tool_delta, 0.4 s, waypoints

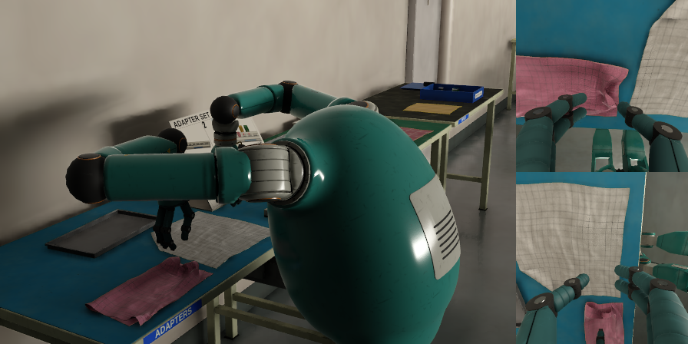R -90 545 1652, 0 100 0, 86 0 -50, 36, tips 0 -27 146, 12 26 146, -12 26 146. L -205 589 1480, 0 100 0, 51 0 86, 43, tips 0 31 145, 12 -29 147, -12 -30 147. Base. Camera 1481, 0 28 96, 100 2 0

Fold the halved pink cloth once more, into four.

R500500500500500500501t500500500i500501500m500501500 L493515579504499502504t500502500i500498500m500498500 B500500500
